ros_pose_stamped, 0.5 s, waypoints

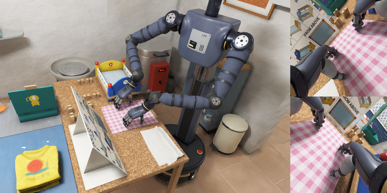R 463 -227 19, 1 0 -100, 99 -13 1, 80, tips 15 -1 124, 21 94 125, 4 94 125, -12 95 121, -27 96 107. L 526 -74 19, 1 -1 -100, -79 61 -1, 80, tips 15 1 124, 21 -95 125, 4 -95 125, -13 -95 122, -28 -95 107. Base. Camera 1195 518 859, -64 -51 -58, -68 73 11
right_pose: {position: {x: 0.4626, y: -0.2272, z: 0.0187}, orientation: {x: 0.752, y: 0.660, z: 0.004, w: 0.003}}
right_gripper: {position: 0.0801}
right_thumb: {thumb_x: 0.0153, thumb_y: -0.0008, thumb_z: 0.1241}
right_index: {index_x: 0.0211, index_y: 0.0944, index_z: 0.1254}
right_middle: {middle_x: 0.0040, middle_y: 0.0942, middle_z: 0.1251}
right_ring: {ring_x: -0.0123, ring_y: 0.0948, ring_z: 0.1214}
right_little: {little_x: -0.0275, little_y: 0.0957, little_z: 0.1066}
left_pose: {position: {x: 0.5264, y: -0.0736, z: 0.0188}, orientation: {x: -0.440, y: 0.898, z: -0.005, w: 0.003}}
left_gripper: {position: 0.0803}
left_thumb: {thumb_x: 0.0146, thumb_y: 0.0007, thumb_z: 0.1245}
left_index: {index_x: 0.0206, index_y: -0.0946, index_z: 0.1253}
left_middle: {middle_x: 0.0043, middle_y: -0.0945, middle_z: 0.1253}
left_ring: {ring_x: -0.0125, ring_y: -0.0948, ring_z: 0.1217}
left_little: {little_x: -0.0281, little_y: -0.0953, little_z: 0.1069}
base: {forward: 0.0000, left: 0.0000, turn_left: 0.000}

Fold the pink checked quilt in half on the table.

right_pose: {position: {x: 0.4621, y: -0.2270, z: 0.0123}, orientation: {x: 0.752, y: 0.660, z: 0.004, w: 0.004}}
right_gripper: {position: 0.0690}
right_thumb: {thumb_x: 0.0150, thumb_y: 0.0064, thumb_z: 0.1241}
right_index: {index_x: 0.0211, index_y: 0.0894, index_z: 0.1254}
right_middle: {middle_x: 0.0038, middle_y: 0.0895, middle_z: 0.1250}
right_ring: {ring_x: -0.0123, ring_y: 0.0898, ring_z: 0.1214}
right_little: {little_x: -0.0275, little_y: 0.0937, little_z: 0.1076}
left_pose: {position: {x: 0.5267, y: -0.0731, z: 0.0121}, orientation: {x: -0.440, y: 0.898, z: -0.006, w: 0.004}}
left_gripper: {position: 0.0632}
left_thumb: {thumb_x: 0.0148, thumb_y: -0.0043, thumb_z: 0.1245}
left_index: {index_x: 0.0206, index_y: -0.0896, index_z: 0.1253}
left_middle: {middle_x: 0.0044, middle_y: -0.0895, middle_z: 0.1253}
left_ring: {ring_x: -0.0125, ring_y: -0.0898, ring_z: 0.1217}
left_little: {little_x: -0.0281, little_y: -0.0933, little_z: 0.1079}
